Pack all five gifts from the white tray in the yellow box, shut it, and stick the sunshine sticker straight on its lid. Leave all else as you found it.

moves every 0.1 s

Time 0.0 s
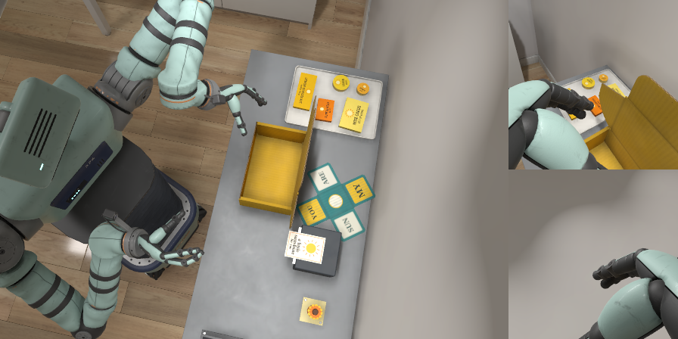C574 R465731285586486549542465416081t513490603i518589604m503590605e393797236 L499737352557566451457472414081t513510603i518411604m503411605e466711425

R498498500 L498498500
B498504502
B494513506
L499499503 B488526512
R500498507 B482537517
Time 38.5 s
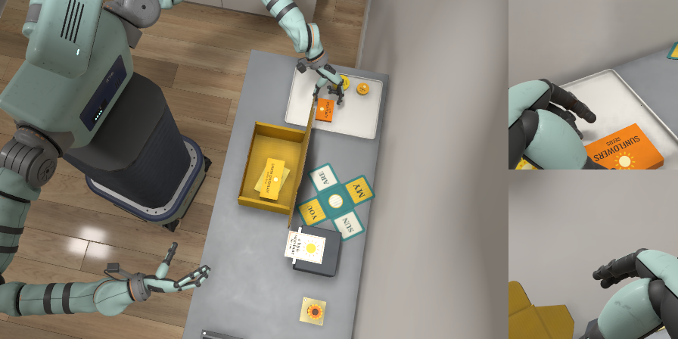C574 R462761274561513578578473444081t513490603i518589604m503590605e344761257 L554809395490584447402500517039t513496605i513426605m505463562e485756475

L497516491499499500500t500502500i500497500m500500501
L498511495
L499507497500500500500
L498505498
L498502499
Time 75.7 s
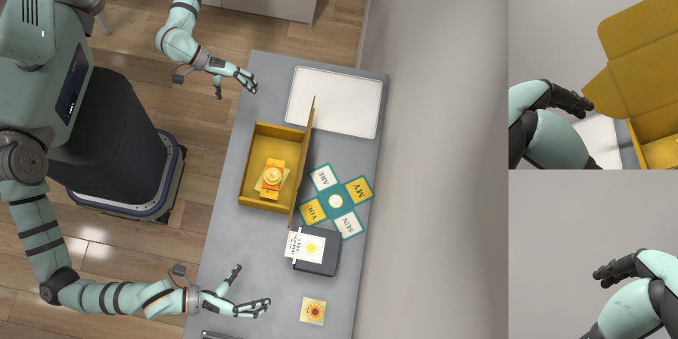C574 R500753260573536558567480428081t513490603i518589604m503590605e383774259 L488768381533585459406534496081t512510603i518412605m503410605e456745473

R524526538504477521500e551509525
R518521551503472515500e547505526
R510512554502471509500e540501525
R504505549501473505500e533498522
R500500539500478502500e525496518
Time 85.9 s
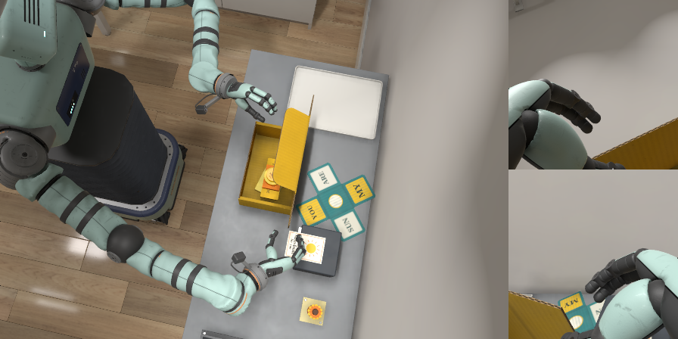C574 R519771288520545587598499479044t513511604i518568605m504568606e421767283 L507751361571533438459591501045t513490604i517432605m503433605e458766462

L506492531496506516500e494480533
L508493529496506516500e492479530
L509494528497506516500
L510495528497506516500
L510497527496506516500
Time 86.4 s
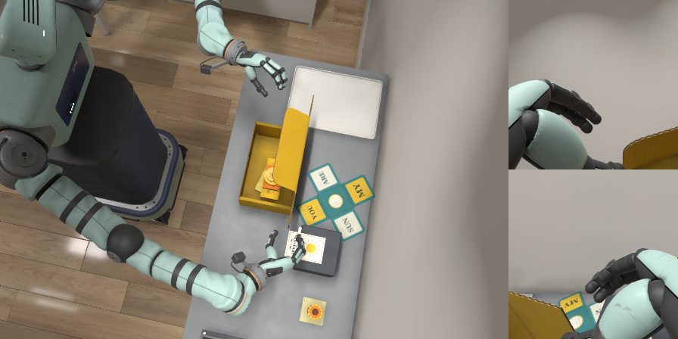C574 R519771288520545587598499478044t513511604i518568605m504568606e421767283 L511748377551548428433574502044t513489604i517432606m503433605e453754480

L512498525496505516500
L514500524497506517500
L516502523497506517500
L517503522497506516500
L519506520497506516500
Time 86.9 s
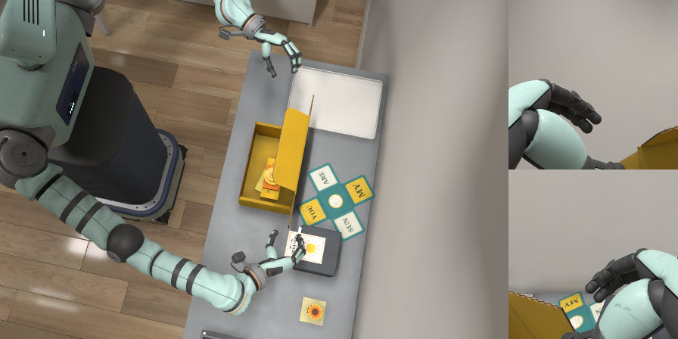C574 R519771288520545587598499478044t513511604i518568605m504568606e421767283 L519750389525554420414550506044t513489604i517432606m503433605e447741488

L520508516497506516500
L521510513496506516500
L522511512496505514500e508449466
L524514510497504514500e512466459
L525521505498505516500e520488453
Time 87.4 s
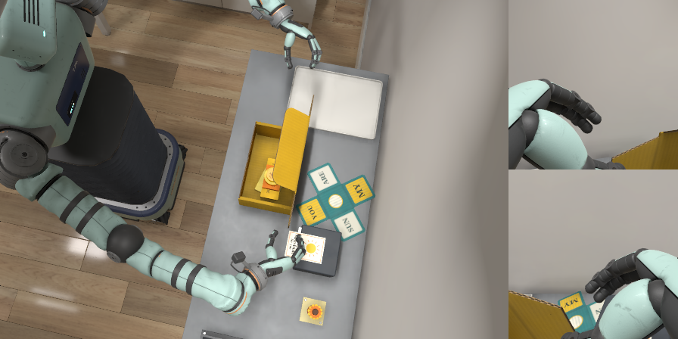C574 R519772288520545587598499478044t513511604i518568605m504568606e421767283 L531757396501551414404525514044t513489604i517433606m503433605e450718476

L524524498498505515500e524508455
L521530489498505514500e524527458
L513527483499503510500e519531468
L503523481
L498512486
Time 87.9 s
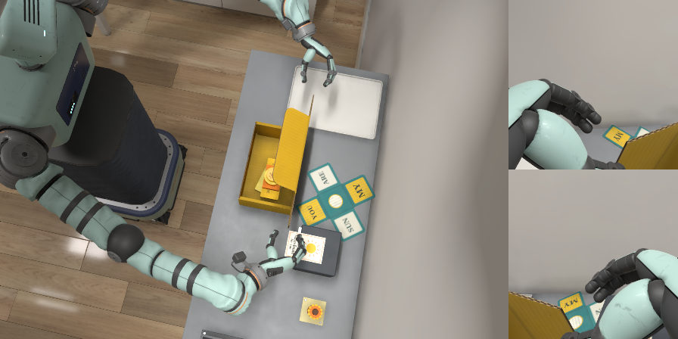C574 R520772288520545587598499478044t513511604i518568605m504568606e421766283 L540770390484547413402505521044t513489604i517432606m503433605e459727458

hold
L498500499
hold
hold
hold
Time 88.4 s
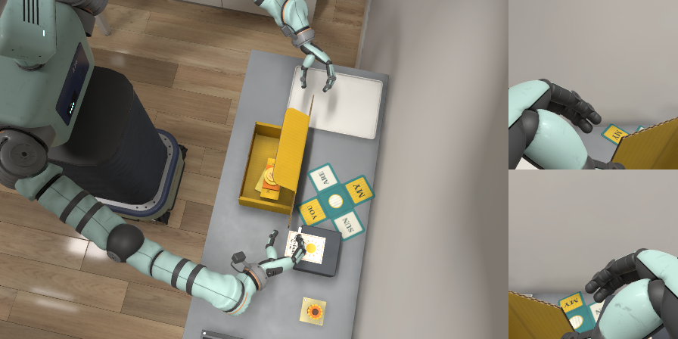C574 R519772288520545587598499478044t513511604i518568605m504568606e421766283 L540771388485547413402505520044t513489604i517433606m503433605e460728457

R499501507500500499500t500504500i500496500m500495499 L497502495t500496500i500504500m500504500
R500504513499500499500t500505500i500495500m500494499 L496505489499500501500t500495500i501505500m500505500
R501506515499500499500t500505500i500495500 L496506486i501505500m500505500
R501505515499500498500t500504500i500495500m500495500 L496506486t500496500i500506500m500505500
R500505514t500504500i500495500m500496500 L495505487500499500500t500496500i500506500m500505500
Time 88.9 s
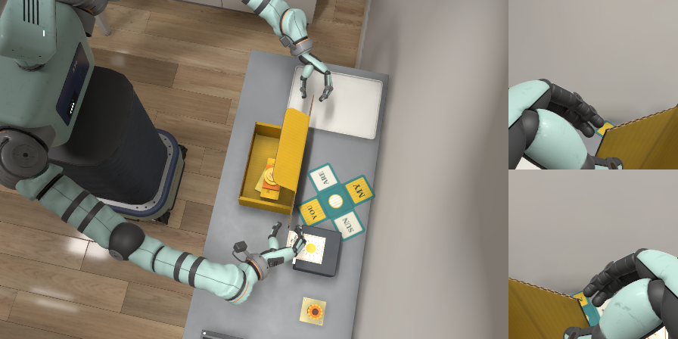C574 R521775294521546587598496478032t513516604i518561605m504560605e421771285 L539775382484547413402504520032t513484604i518439606m503439605e461730455

R500503512499501499500t500504500i500496500m500496500 L495504489t500496500i500506500m500505500
R499501507t500504500i500496500m500496500 L497502494t500496500i500506500m500506500
R498499503t500504500i500496500m500496500 Lt500496500i500506500m500506500
Rt500504500i500496500m500496500 Lt500496500i500506500m500506500
Rt500504500i500496500m500496500 Lt500495500i500506500m500506500
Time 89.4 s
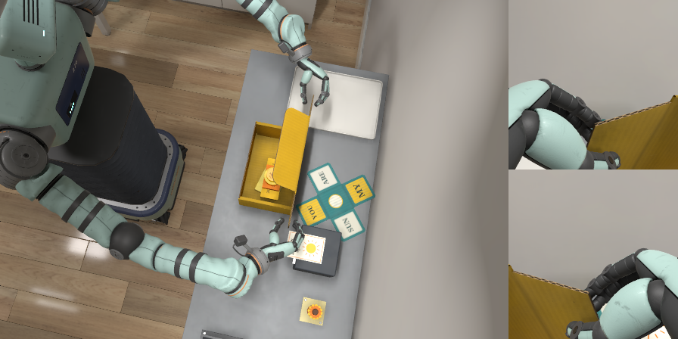C574 R521776297522546586597496478020t513522604i518555605m504554605e420774285 L538776379485546413402504520018t513478605i518448606m503448606e461731454

Rt500504500i500496500m500496500 Lt500495500i500506500m500506500
Rt499504500i500496500m500496500 Lt500495500i500507500m500506500
Rt499504500i500495500m500496500 Lt500495500i500507500m500506500
Rt500504500i500495500m500495500 Lt500495500i500506499m500506499
Rt500504500i500495500m500495500 Lt500495500i500503499
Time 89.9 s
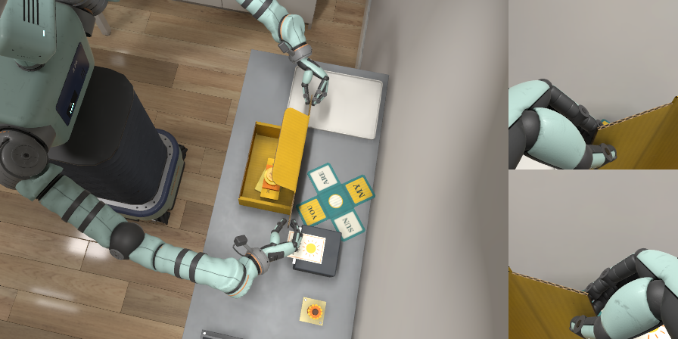C574 R521776297522546586597496478008t513528604i518548605m504548605e420774285 L538776379485546413402504520002t513471605i518458606m503457605e461731454

Rt500504500i500495500m500495500 Lt499495500
Rt500504500i500495500m500495500 Lt500496499i500504499
Rt500504500i500495500m500496500 L497498500500499500500t500493497i499506498m500502499
R495499502500504501500m500499500 L494499501499495501500t501489495i499509496m500503498
R491499503501510502500t500504499i500497499m500499499 L490499501499490502500
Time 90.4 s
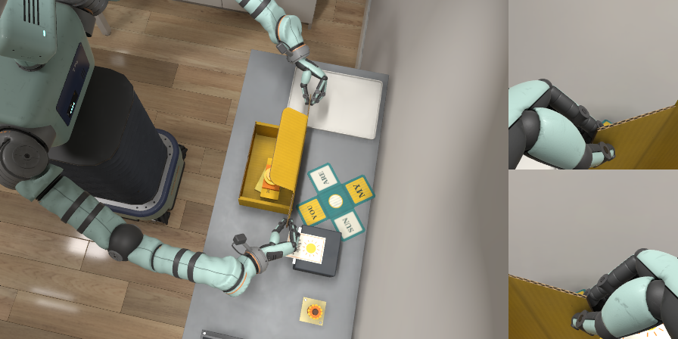C574 R520776297525546585596497473000t513531605i518543606m504544606e419775285 L537776380489546412401503514000t513470604i518459605m503458605e461730456

R486499505502514502500t501508497i499495498m500498498 L486499501499486503500
R485499507502516503500t501511496i499494497m500496498 L483500499499484504500i498507497
R485500510503517503500 L482501497499483505500t502489497
R486500512503518503500m500495498 L482500496499483505500e496546520
R488500514504518503500 L484500495498482504500e498538508
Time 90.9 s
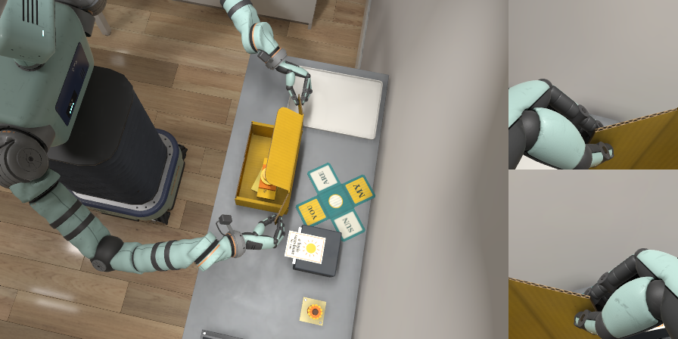C574 R513776300549545575583504444000t511533604i517543605m503545605e405787279 L530776380514545412402495482000t512469604i517459605m503457605e457744472

R490500515504517502500t503508497 L485500492497482503500
R491500516504517502500 L485500489497482503500e502530490
R492501516504518502500 L486500488496482503500e502535484
R493501516505518501500 L487501488496482503500e502539478
R495501516505518501500 L488501487496482503500e501540472
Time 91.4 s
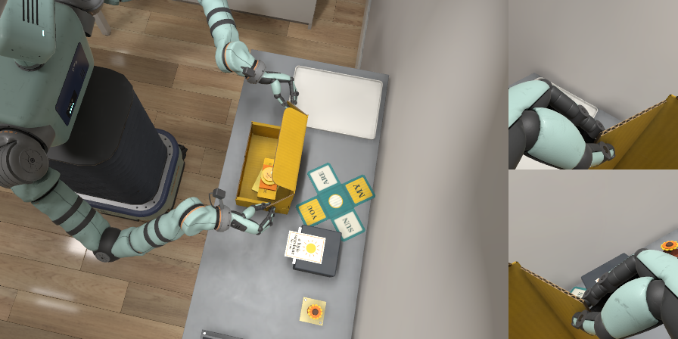C574 R509776307570541558559511420000t513531604i517543605m503543605e403796285 L524776376541542419414488451000t513470604i517458605m503458604e457761468

R496501516505518501500t501511496m501498499 L489501485496482502500e500540465
R497501516504518501500 L490501484495482502500e494547456
R498501516504518501500 L490501483495482502500e487554446
R500501517505518500500 L492501483495482501500e480550438
R502502518505518500500 L493501483495482501500e476540435
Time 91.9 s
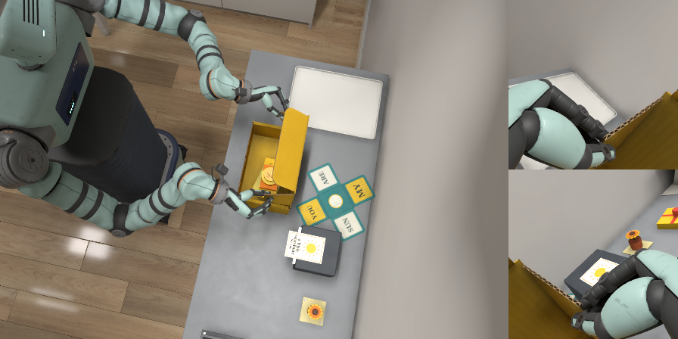C574 R508777314586537534529519406001t513530604i517543605m504544605e408803303 L520776369565538434436481426001t513471605i517458605m503456605e452786445

R503501517505517500500 L494501482495482501500e474528437
R502501515504514499500 L495501484495485501500e477517446
R502500513503511499500 L495501486496489500500e481509459
L497500490498494500500e489503476
hold
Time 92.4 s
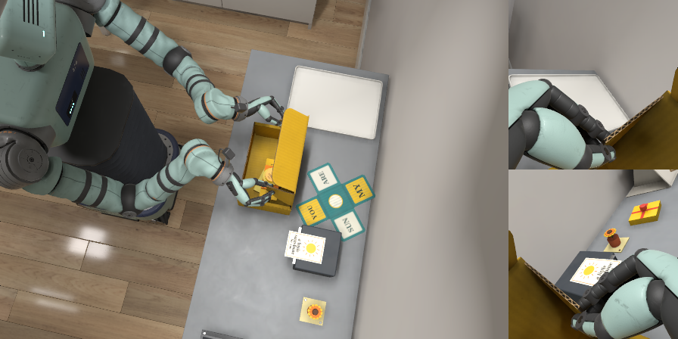C574 R509777318592535517509524403003t513530604i517544605m504546605e412804317 L519777365577536448454476415002t512471605i517458605m503455605e441795420

hold
hold
R495505504502500498500 L491506497497503497500
R490510506503501495500 L485512499496504494500e486519511
R486514506503500493500 L482517500495504493500e481523512
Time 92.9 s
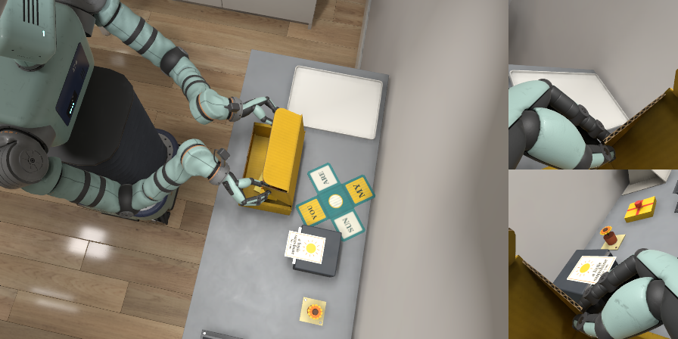C574 R506779319594529516509525404003t511530604i517544605m504546606e409806317 L516780366578530446451476416003t512471605i517458606m503455606e438799423

R486517505502498492500 L483520499495504493500e480523514
R487519502500497493500i500494498m500493497 L486520500497506494500
R487519500497495494500 L489518501499509494500
R489517499494495497500 L492515502500510495500
R491514498493496499500e483506488 L494512502501510496500t505488496i499510496m501507497
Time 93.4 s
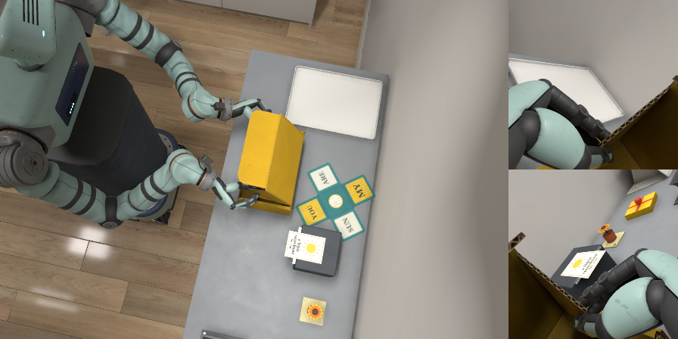C574 R499788318596519520516519403001t511531604i518544606m504546606e396814310 L510789369575520437440481422003t510471604i517457606m503454606e431808434

R494512497493496499500t504511497i499493497e486505493 L495511501502509496500
R495510498494497499500e488504496 L495510500502507497500e496504515
R497506499 L496506498t507488496
L497502497500503500500
hold
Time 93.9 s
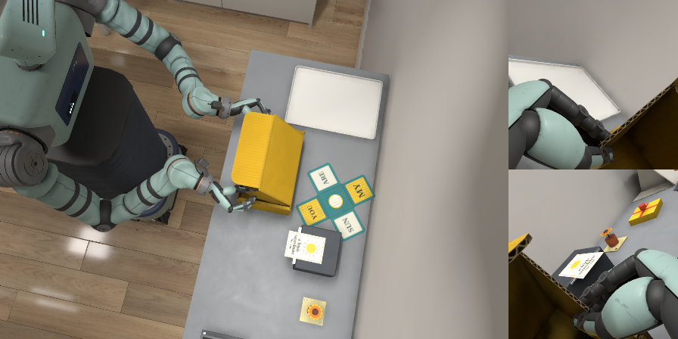C574 R498792318596519521519512403001t512531604i518544605m504545606e391816308 L509792370572518433434486426003t511471604i517457606m504455606e430810441

hold
L496499496t505491498i500507498m500505498
Lt502497499i500502499m500502499e495503496
L496499497t500501500i500499500m500499500
L495499497t500501500e494504495
